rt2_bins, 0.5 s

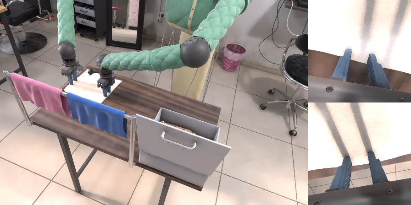R 730 -366 774, 0 1 -100, 96 27 0, 30. L 668 -146 774, 0 0 -100, -96 -28 0, 30. Camera 1330 587 1653, -62 -38 -69, -60 80 10

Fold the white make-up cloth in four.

0 128 128 128 128 128 129 197 128 128 128 128 128 128 202
